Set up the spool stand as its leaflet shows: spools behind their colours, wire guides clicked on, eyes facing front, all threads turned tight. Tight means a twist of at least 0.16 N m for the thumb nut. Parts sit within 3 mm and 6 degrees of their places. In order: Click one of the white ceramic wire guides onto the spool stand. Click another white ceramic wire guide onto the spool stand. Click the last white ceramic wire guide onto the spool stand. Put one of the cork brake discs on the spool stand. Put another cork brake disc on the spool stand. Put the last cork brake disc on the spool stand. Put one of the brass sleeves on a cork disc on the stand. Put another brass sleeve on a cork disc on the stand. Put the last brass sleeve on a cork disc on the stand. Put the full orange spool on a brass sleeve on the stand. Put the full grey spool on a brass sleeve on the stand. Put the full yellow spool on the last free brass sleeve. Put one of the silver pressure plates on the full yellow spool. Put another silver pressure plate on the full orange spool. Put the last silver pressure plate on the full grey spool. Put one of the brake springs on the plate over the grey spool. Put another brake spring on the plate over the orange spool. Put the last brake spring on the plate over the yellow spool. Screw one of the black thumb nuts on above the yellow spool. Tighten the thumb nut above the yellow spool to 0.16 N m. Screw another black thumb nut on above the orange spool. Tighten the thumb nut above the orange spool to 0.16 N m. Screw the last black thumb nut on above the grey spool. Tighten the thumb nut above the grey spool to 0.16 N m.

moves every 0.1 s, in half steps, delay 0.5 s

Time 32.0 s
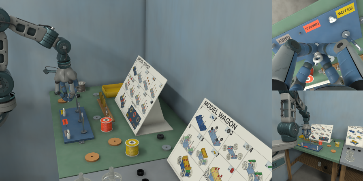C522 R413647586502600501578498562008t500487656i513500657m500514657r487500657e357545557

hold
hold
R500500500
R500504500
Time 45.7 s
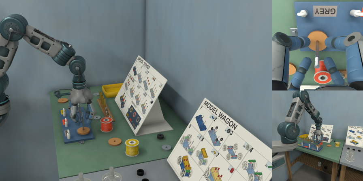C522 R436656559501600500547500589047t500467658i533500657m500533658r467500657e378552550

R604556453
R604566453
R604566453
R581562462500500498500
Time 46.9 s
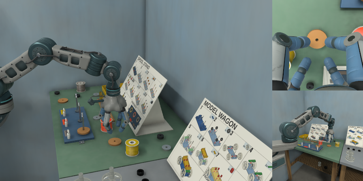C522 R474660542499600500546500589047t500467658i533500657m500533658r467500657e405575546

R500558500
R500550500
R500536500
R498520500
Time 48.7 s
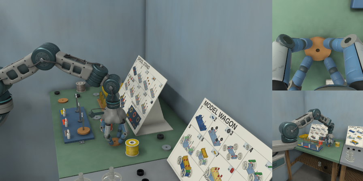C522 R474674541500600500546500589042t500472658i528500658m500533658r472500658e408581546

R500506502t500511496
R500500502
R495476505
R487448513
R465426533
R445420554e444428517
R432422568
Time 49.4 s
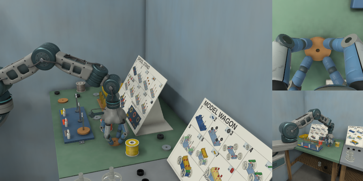C522 R474675541500600500546500589038t500472658i528500658m500529656r472500658e408581546

R425426573
R421430576
R420434579
R418444581
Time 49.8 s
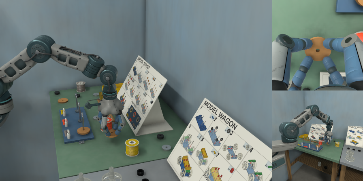C522 R469663546501600500546500589038t500472658i528500658m500529656r472500658e403573547

R417454583
R413470584
R415486582
R435508565
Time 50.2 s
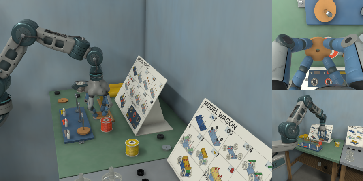C522 R453648561501600500546500589038t500472658i528500658m500529656r472500658e388558552

R459524543
R482520519
R493508506
hold
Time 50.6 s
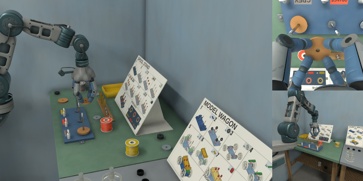C522 R436640578501600500546500589038t500472658i528500658m500529656r472500658e372549557

hold
hold
R500504500
R500510500502500500500
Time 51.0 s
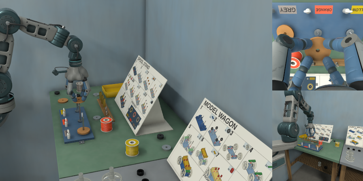C522 R428643586501600500546500589038t500472658i528500658m500529656r472500658e368547560

R500512500
R500512498
R500512500
R500512500
R500510500500500498500
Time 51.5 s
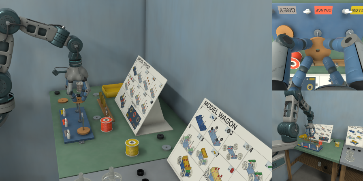C522 R428643586500600500546500589038t500472658i528500658m500529656r472500658e368547560

R500510500
R500510500
R500512500
R500512500
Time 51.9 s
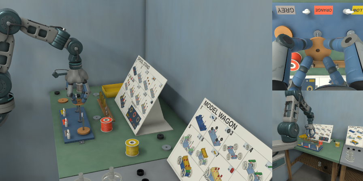C522 R428646586500600501546499589038t500472658i528500658m500529656r472500658e369548560

R500512500
R500512500
R500512500
R500500500
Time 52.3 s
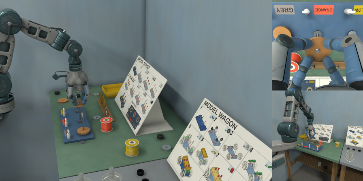C522 R428648586501600501546499589038t500472658i528500658m500529656r472500658e369548560

hold
hold
hold
hold
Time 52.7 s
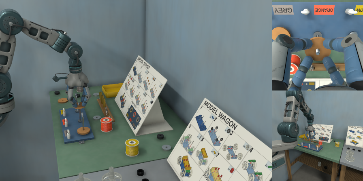C522 R428650586501600501546499589038t500472658i528500658m500529656r472500658e370548561

hold
hold
R502502500
R502504500
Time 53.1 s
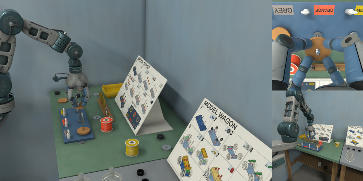C522 R428651586501600500546499589038t500472658i528500658m500529656r472500658e370548561

R500504502
R499504502
R498504500
R500504498
R500504498
R501504498
R502504500
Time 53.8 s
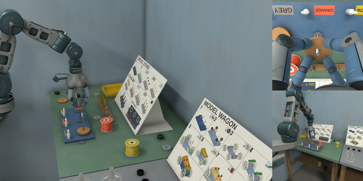C522 R428651586501600501546499589038t500472658i528500658m500529656r472500658e371549561

R502504501
R500504502
hold
R500502500
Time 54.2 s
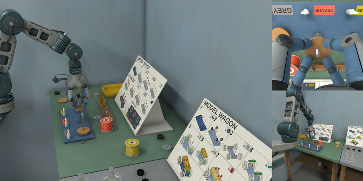C522 R428652586501600501546499589038t500472658i528500658m500529656r472500658e371549561

hold
hold
R500522500
R500544500
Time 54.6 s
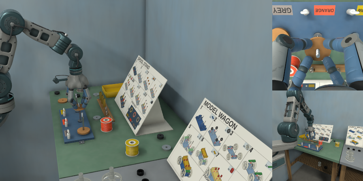C522 R428653586501600501546499589038t500472658i528500658m500529656r472500658e371549561

R500562500
R500566500
R500556500
R500540500
R500522500
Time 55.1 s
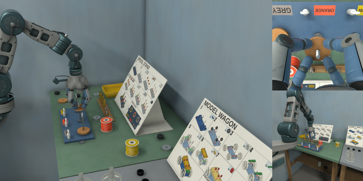C522 R428655586501600501546499589038t500472658i528500658m500529656r472500658e372549562

hold
hold
Rm500489496
Rt500507497i489500496m500492498r510500496
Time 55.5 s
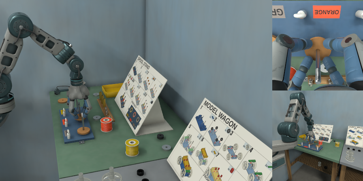C522 R428668586501600500546499589038t500472658i528500658m500529656r472500658e379553565

Rt500500499i498500499m500499500r502500499
Rt500495500i504500500m500503501r496500500
Rt500494500i505500500m500504501r495500500
Ri506500500r494500500
Rt500496500
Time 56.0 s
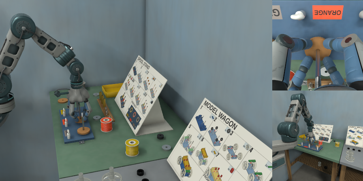C522 R428670586501600500546499589038t500472658i528500658m500529656r472500658e381554565

Rt500499500i504500500r498500500
Rt500501500i501500500r501500500
Rt500501500i499500500m500499500
R500494500t500504499i492500498m500493498r507500498
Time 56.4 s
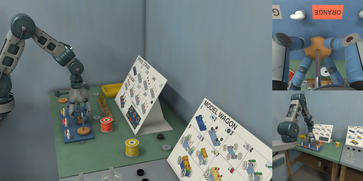C522 R428670586501600501546499589045t500468657i531500657m500532657r469500657e381554565

R500466500t500507498i487500496m500488496r512500496
R500432500t500500501i500500501m500502500r499500500
R500398500t500497501i505500502r495500502
R499382502
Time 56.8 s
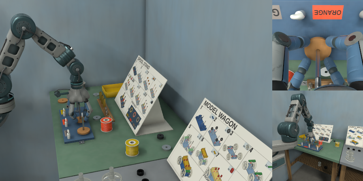C522 R428670586501600501546499589048t500466657i535500657m500533658r466500657e381554565

R491392512
R482416529
R464446566
R446472601499500502500
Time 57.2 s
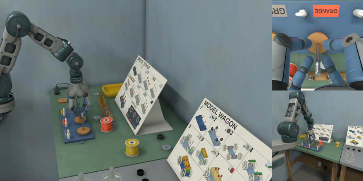C522 R428660586502600501546499589039t500470657i528500656m500528656r472500656e376551564

R433494618
R433508618
R435524616500500502500
R435534616
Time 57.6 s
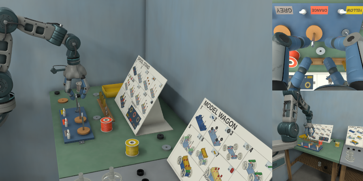C522 R425640590502600501547498588047t500467657i533500658m500533657r467500658e365547560

R436544614
R438548611
R439554607500500502500
R442558602
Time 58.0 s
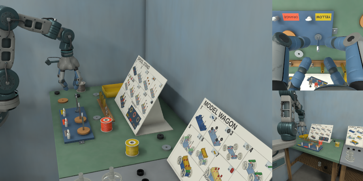C522 R412639614501600500547499588047t500467657i533500658m500533657r467500658e361546569

R457558578
R472550548
R489530521
hold
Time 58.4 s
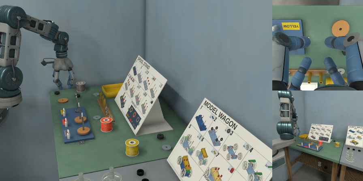C522 R398649638501600500547500588047t500467657i533500658m500533657r467500658e363547585

hold
hold
hold
hold
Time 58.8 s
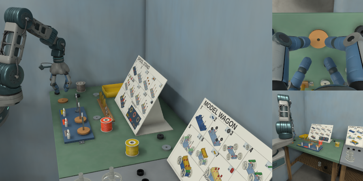C522 R390660653500600499547501588047t500467657i533500658m500533657r467500658e364551601

R502518500
R501538498
R501554498
R501558498
R501550498
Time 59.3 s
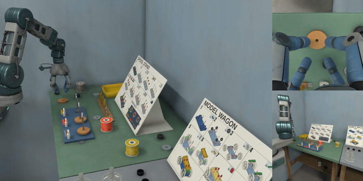C522 R390660653500600500547500588047t500467657i533500658m500533657r467500658e364552602

R502536500
R500518500
R500506500
hold
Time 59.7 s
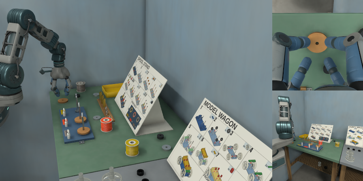C522 R390667653500600500547500588047t500467657i533500658m500533657r467500658e366554605

hold
Rt500503499i495500498m500496499r505500498
Rt500505498i491500497m500492498r509500497
hold
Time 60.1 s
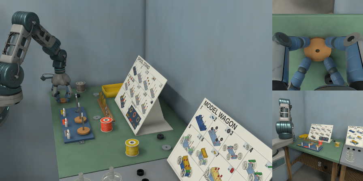C522 R391675653500600500547500588047t500467657i533500658m500533657r467500658e368557610

Rt500504499
Rt500503499i494500498m500495498r506500498
R500502500t500503499i493500498m500495498r507500498
R501486496t500504499i492500497m500494497r508500497
R504458491i491500497m500492497r509500497
R518434473t500504499i491500497r509500497
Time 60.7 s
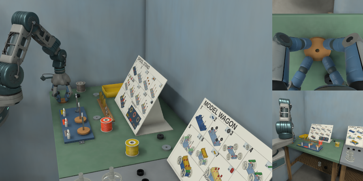C522 R391675653500600500547500588037t500471656i528500656m500527656r472500656e368557609

R537422448
R553420430
R557420421r509500496e499480410
R559420420i491500496e499484416
R559420418
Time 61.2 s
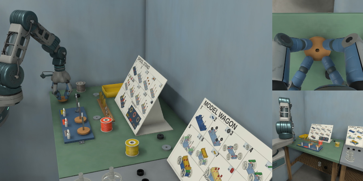C522 R391669652500600500547500588035t500472656i527500656m500526655r473500656e367555607

R561432418
R565452411
R559482420
R540512445
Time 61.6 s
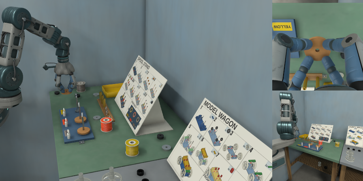C522 R402653637500600500547500588035t500473656i527500656m500526655r473500656e366549590

R520522473
R507514488
hold
hold
